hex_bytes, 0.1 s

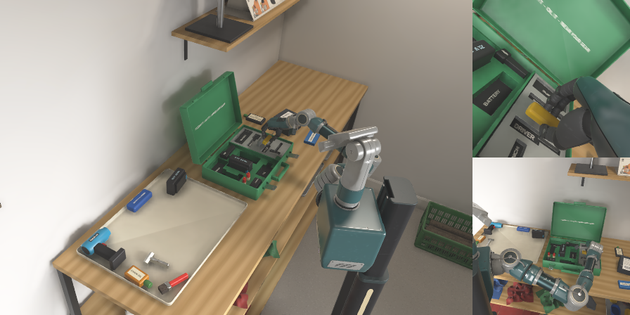R 235 1166 1619, -23 96 14, -88 -26 39, 16, tips 16 33 124, 24 65 125, 7 63 125, -10 43 56, -22 41 51. Base. Camera 1284, 4 62 78, 100 -7 0

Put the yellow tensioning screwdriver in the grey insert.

8057E48797FA7E27F8FD3800800800800800800800800800800800800800800800800800800
